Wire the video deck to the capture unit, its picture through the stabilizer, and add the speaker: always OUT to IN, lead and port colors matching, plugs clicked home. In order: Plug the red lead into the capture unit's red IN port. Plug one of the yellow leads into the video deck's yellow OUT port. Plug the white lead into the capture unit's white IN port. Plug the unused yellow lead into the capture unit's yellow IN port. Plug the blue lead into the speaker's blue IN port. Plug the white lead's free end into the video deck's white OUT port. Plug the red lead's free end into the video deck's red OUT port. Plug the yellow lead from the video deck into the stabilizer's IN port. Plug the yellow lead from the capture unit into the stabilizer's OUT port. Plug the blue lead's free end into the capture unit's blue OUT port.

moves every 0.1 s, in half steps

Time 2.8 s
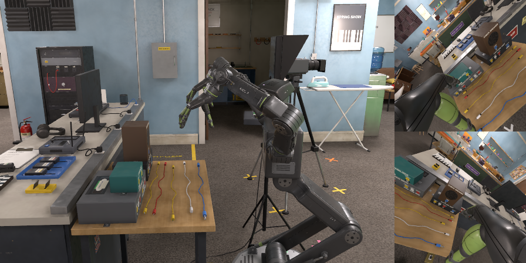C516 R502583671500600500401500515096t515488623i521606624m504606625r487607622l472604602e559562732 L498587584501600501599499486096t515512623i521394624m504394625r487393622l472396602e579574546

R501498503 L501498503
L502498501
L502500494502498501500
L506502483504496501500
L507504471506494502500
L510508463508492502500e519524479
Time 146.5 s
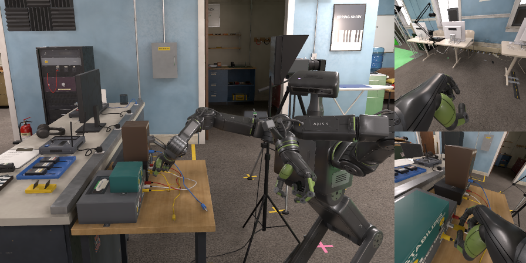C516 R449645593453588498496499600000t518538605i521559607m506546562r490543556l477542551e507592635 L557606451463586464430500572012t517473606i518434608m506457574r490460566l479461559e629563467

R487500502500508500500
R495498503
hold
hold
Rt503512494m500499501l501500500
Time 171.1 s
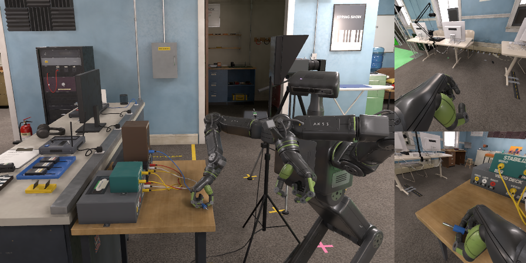C516 R503673569515587452405499468004t518532606i518559608m506543574r490540566l479540559e520607672 L557606451463586464430500572012t517473606i518434608m506457574r490460566l479461559e629563467

R503502503501500498500t501515492i503486491m501500497r500501498l500500498
Rt503524485i505478483r500500497
R502500501t503526482i505476481m500500497r500500497l501500497
R502492501t503523487i505478485m500500497r500500497
R502482501t503521488i504479487m500500497r500500497l501500498
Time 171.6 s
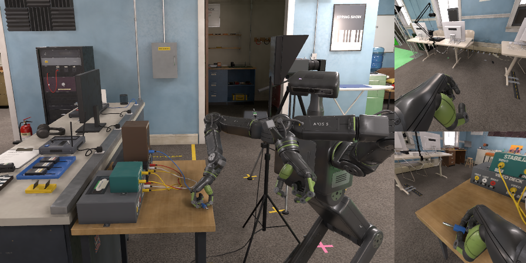C516 R503673570516587453405500468000t518535605i519558607m507543570r490540562l479540556e520607673 L557606451463586464430500572012t517473606i518434608m506457574r490460566l479461559e629563467

R501466503m500500497r500500497l500500498
R500454506t502517490i504482489m500500497r500500497l500500498
R498438514t502513493i503486491m500500497l500500498
R494426525t502512494i503487492m500500497r499501497l500501498
R490420543m500500497l500501498
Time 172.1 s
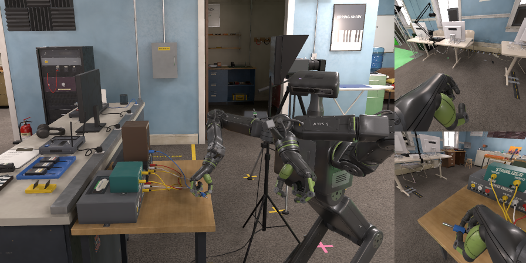C516 R502660573516587453405500469001t518534606i518558608m507543565r490540558l479540553e525603678 L557606451463586464430500572012t517473606i518434608m506457574r490460566l479461559e629563467

R487420559
R483428570500504500500t501514493i503486491m500501499r500501499l500501499
R481440578500512500500t502517491i504483489r500502499l500501499
R482452580500522500500t502519489i504481487m500501499
R483462579503532499500t503522486i505479484
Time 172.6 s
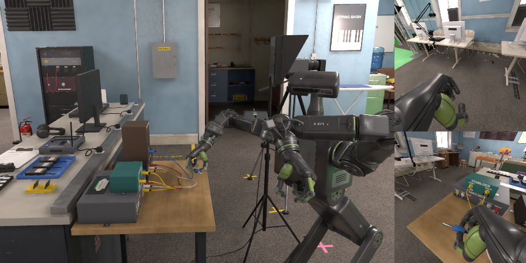C516 R497642592511586451403500477001t518535605i518558608m507545563r490542556l478542551e542607693 L557606451463586464430500572012t517473606i518434608m506457574r490460566l479461559e629563467

R480468580503536499500t504524484i506477482
R480472580500536500500t504526482i506475480r500501500e548532522
R477476583500538500500e544534519
R477482583503538499500e537528514
R477486585503538499500
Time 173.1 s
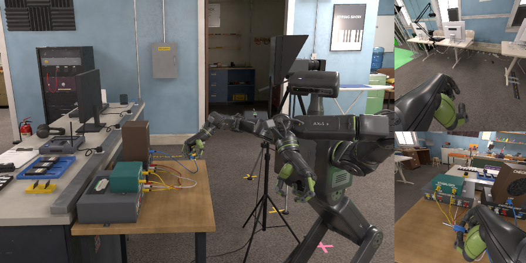C516 R491635615495587451401501512001t518535605i518558607m507545562r490543556l478542551e555616699 L557606451463586464430500572012t517473606i518434608m506457574r490460566l479461559e629563467

R477490585503536499500
R475494584502536501500
R475496582502536501500t504523485i506476482e524518504
R475500582503536499500t503520488i505479485r500500499l500500499
R473504582501538498500t502516492i504483489m500501499r499501498l500501499
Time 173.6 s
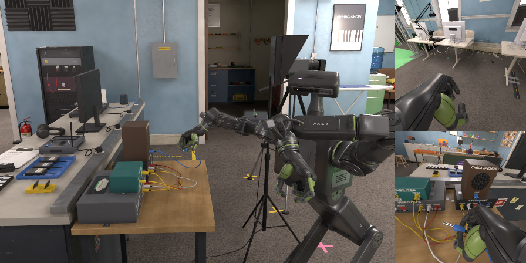C516 R483634638479587456411501545001t518535605i518558608m507545562r490543556l478542551e563621702 L557606451463586464430500572012t517473606i518434608m506457574r490460566l479461559e629563467

R473508582500538500500t501512494i503486492
R472510581502536501500t501511494i503487492e514508502
R472514579503536499500m500500501r500500501l500499500e506506500
R470518579503538499500e502502501
R469524576502538501500t502515492i504484490l501499501e500498500
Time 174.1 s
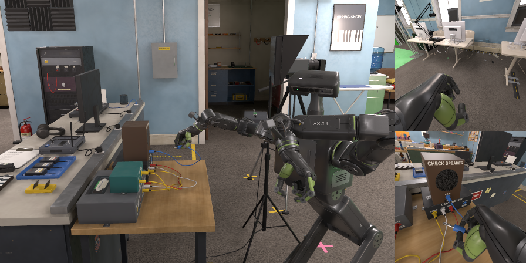C516 R476638659468588465429502571002t518534606i518558608m507546562r490544555l477542550e566622702 L557606451463586464430500572012t517473606i518434608m506457574r490460566l479461559e629563467

R468528574502536501500t502514493i503485491e497494501
R466532571502536501500t502516491i504483488e490492499
R468536567503536499500t502513493i503486491e480492496
R465542562502538501500t502516491i503483488
R462548559500538500500t502519489i504481486
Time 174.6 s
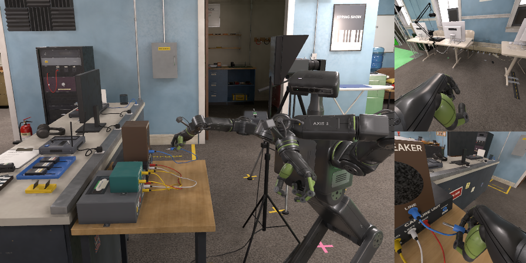C516 R465649681457588481461501592002t518535605i519558608m507546562r490544556l478542551e563620702 L557606451463586464430500572012t517473606i518434608m506457574r490460566l479461559e629563467

R459552550500536500500t503522487i505479484
R458554539503534499500t504524485i505477482
R460550525503532499500t504526483i506475480
R463542515502528501500t504527481i506474480
R468530507502520501500
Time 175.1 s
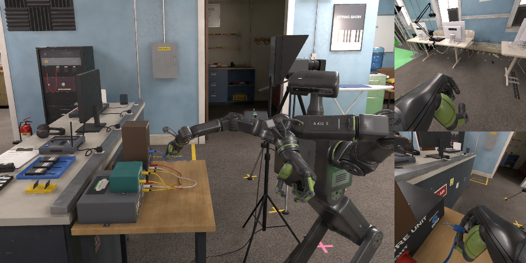C516 R454663692454589496491500600001t518535605i518558607m507546562r490544556l478542551e549612697 L557606451463586464430500572012t517473606i518434608m506457574r490460566l479461559e629563466

R473518500500514500500
R484508497500508500500t504526483i506475481
Rt503522486i505477484m500500499r500500499l500501499
R503496499t502518490i504481488m500500498r500501498
Rt501514492i503484491l500501499
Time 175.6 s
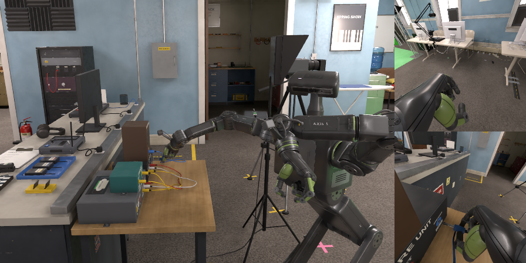C516 R449666692454589499498500600001t518535605i518558608m507546562r490544555l478542550e543609694 L557606451463586464430500572012t517473606i518434608m506457574r490460566l479461559e629563466

Rt502513494i503485492
Rt502514493m500500501r500499500l501500501
hold
hold
R493498502499504496500
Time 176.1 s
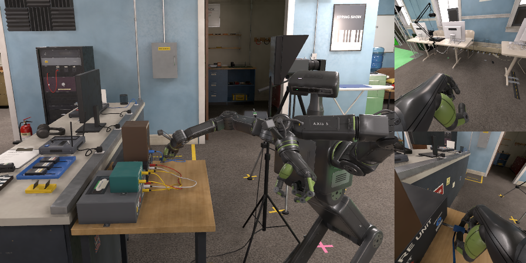C516 R449666692454589499498500600002t517535606i518558609m507546562r490543555l478543550e543609694 L557606451463586464430500572012t517473606i518434608m506457574r490460566l479461559e629563466

R487498502500506494500
R488498498
R494498498
R496496501
R496496499
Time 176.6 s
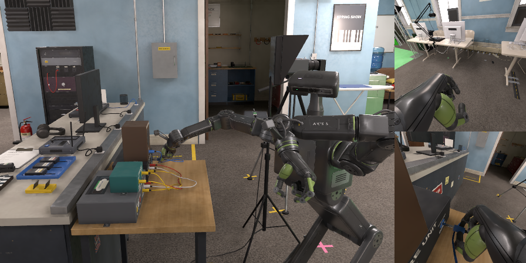C516 R447666693457590500500500600002t517535606i518558609m507546562r490543555l478543550e538607691 L556606451463586464430500572012t517473606i518434608m506457574r490460566l479461559e629563466

R495494496500500500500
R493494496
R495494496
R497494497
hold
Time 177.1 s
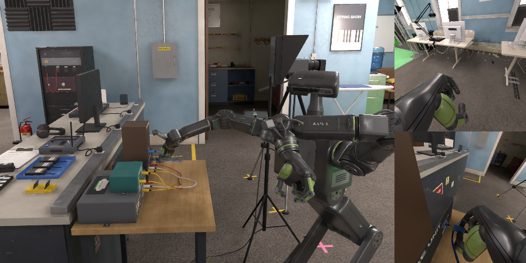C516 R445666692457590500500500600002t517535606i518558609m507546562r490543555l478543550e537606690 L556606451463586464430500572012t517473606i518434608m506457574r490460566l479461559e629563466

R501496498
hold
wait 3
R501496496
hold
Rt502516492i504483490m500499501r500500501
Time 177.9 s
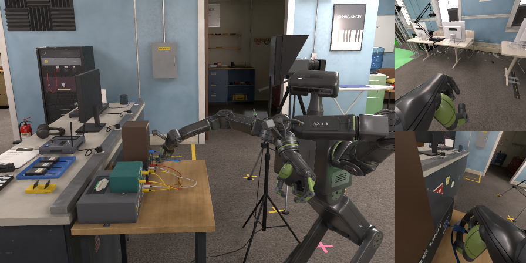C516 R444665692457590500500500600002t518535606i518558609m507546562r490543555l478543550e536606690 L557606451463586464430500572012t517473606i518434608m506457574r490460566l479461559e629563466

Rt502518489i504481487
Rt503521487i505479485l500499500
Rt503525484i506475481
R496496499501500504500t504527482i507474479
R490494499499500508500t503523485i506476482m500501499r500500499
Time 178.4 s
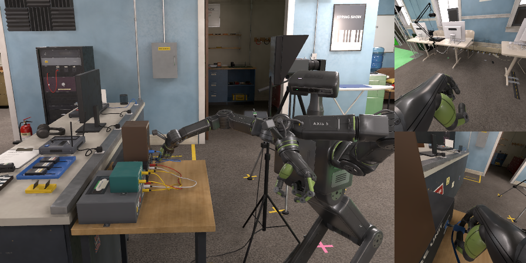C516 R444665692455589500501500600001t517536606i518558608m507545563r490543556l478542550e536606689 L557606451463586464430500572012t517473606i518434608m506457574r490460566l479461559e629563466

R488494498499500508500t503519488i505479486r500501498l500501499
R484496497499500510500t503519489i505480487r500501499l500501500
R481496494501498511500t503522486i505477484
R483496494502500507500t504524484i506475481r500500501
R481494494t505526481i507473478m500500501
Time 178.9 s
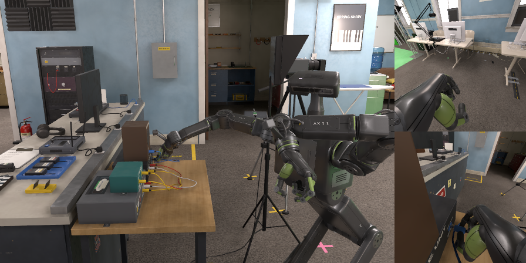C516 R441665692449586501501500600001t516536605i518558608m507546562r490544555l477543550e536606689 L557606452463585464430500572012t517473606i518434608m506457574r490460566l479461559e629563467

R477494494499498504500t506527480i507472477
R473496493l501499500
R475496494t507527481
R478496495
hold
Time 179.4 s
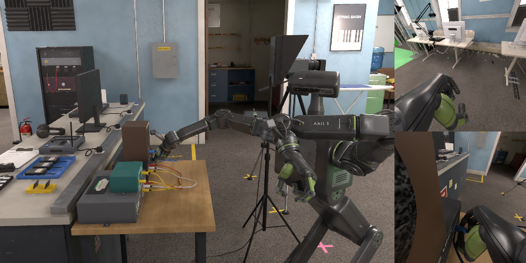C516 R438665692448586500501501600001t515536605i518559608m507546563r490544556l478542550e533605687 L557606451463586464430500572012t517473606i518434608m506457574r490460566l479461559e629563467

hold
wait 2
R495496496
R501496498
R503496499
R505496497
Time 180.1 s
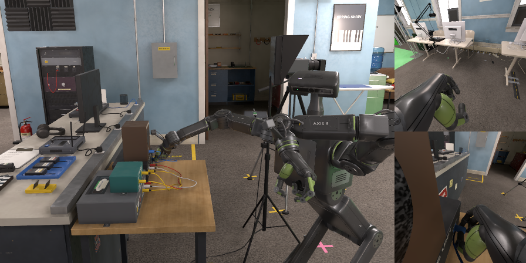C516 R438665692448585500501501600001t516536605i518559608m507546563r490544556l478542550e534606688 L557606451463586464430500572012t517473606i518434608m506457574r490460566l479461559e629563467

hold
hold
hold
Rt505524483i506474481m500499501r500499501l500500501
Rt503513492i503486490m500499505r500499502
Rt501498500i500501498m500498508r500496506l501498504
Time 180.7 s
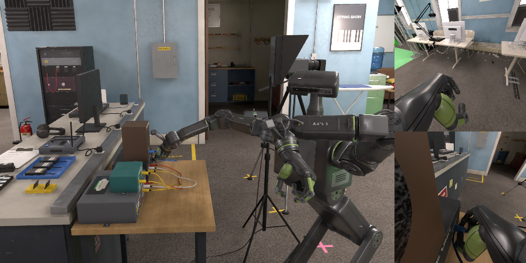C516 R439665692448586500500501600001t517536605i519559608m507544566r490543557l478541551e534606688 L556606451463586464430500572012t517473606i518434608m506457574r490460566l479461559e629563466

Rt501492502i499507499m500500506r500497509l501498505
Rt501491503i498508500m500500506
Rt501493501i499506500m500500502r500501504
Rt500498499i499502500m500499503r500501503l500500502
Ri500499500m499500502
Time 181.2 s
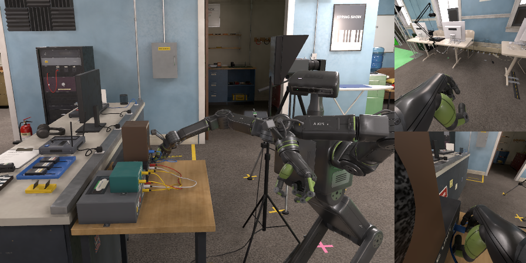C516 R439665691448586500500501600013t517527607i517567608m507543573r490540566l479540557e534606688 L557606451463586464430500572012t517473606i518434608m506457574r490460566l479461559e629563466

R504492501m499500503l500500502
R506480502t500501500r499500501l500500502
R513462500m500500501r499500500
R523446499r500500499
R537434502
